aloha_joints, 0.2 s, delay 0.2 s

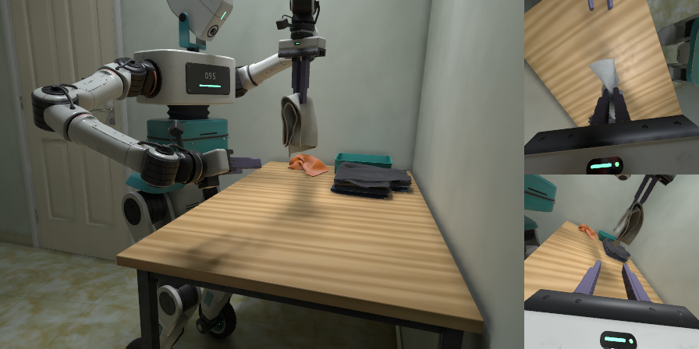R joints 58 63 -77 77 -14 74 -127, 469 -202 951, 0 99 -14, 94 4 34, 50. L joints 113 13 -85 75 109 -105 -25, 470 40 1112, 0 0 -100, -100 0 0, 11. Torso joints 343. Base. Camera 997 -857 1120, -58 79 -22, 80 59 2
[1.969, 0.235, -1.488, 1.316, 1.907, -1.828, -0.429, 0.09, 1.008, 1.091, -1.335, 1.336, -0.249, 1.291, -2.210, 0.39, 0.343, 0.000, 0.000, 0.000]

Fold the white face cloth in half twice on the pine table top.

[1.969, 0.235, -1.488, 1.316, 1.907, -1.828, -0.431, 0.05, 1.011, 1.086, -1.334, 1.337, -0.247, 1.296, -2.202, 0.39, 0.343, 0.000, 0.000, 0.000]
